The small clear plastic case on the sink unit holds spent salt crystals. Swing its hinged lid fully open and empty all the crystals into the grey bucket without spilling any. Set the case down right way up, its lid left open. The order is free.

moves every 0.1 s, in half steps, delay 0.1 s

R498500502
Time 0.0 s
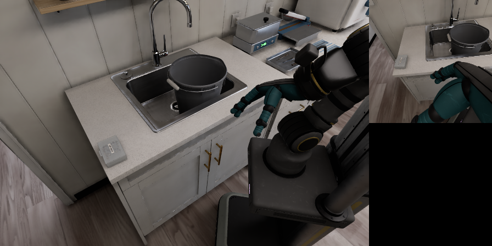C547 R526582323439568460480535591080t513490603i518589604m503590605e616578363

R481504504506494499500
R454512504515486499500
R423520507523478499500
R406526507529472500500
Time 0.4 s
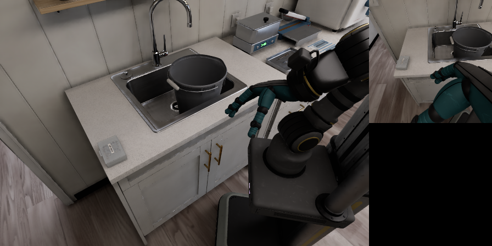C547 R522583324441571461475530592080t513490603i518589604m503590605e615577363

R397528509533470501500
R395530509535470500500
R395532511535470500500
R397534511535470500500
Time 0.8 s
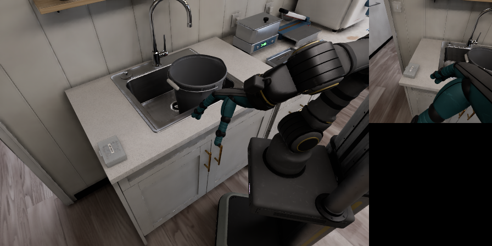C547 R505588325448578466459512591080t513490603i518589604m503590605e606573361

R398536514535468500500
R400538514535468500500
R400540516535470500500
R400540516535470500500
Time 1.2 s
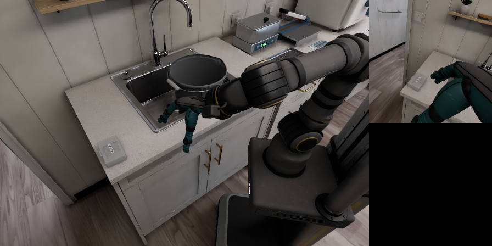C547 R488595327455585474443494582080t513490603i518589604m503590605e594570359

R402542516535470500500
R403544519537470500500
R407544522537472500500
R407546522537472500500
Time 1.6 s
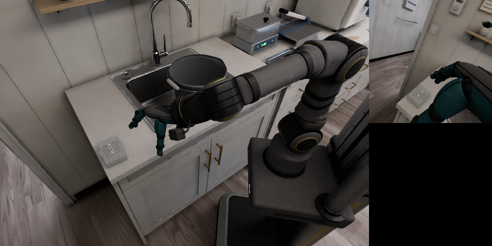C547 R471603330459590486429478567080t513490603i518589604m503590605e581570358

R409546522537472498500
R411548523537472498500
R412548525537472498500
R414548525537472498500
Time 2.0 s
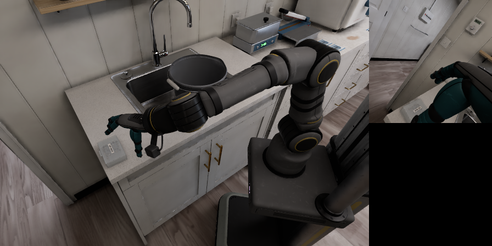C547 R455611334462592501419466548080t513490603i518589604m503590605e568572357

R416548526537472498500
R420550527537474498500
R422552527537474498500
R424552526538474496500
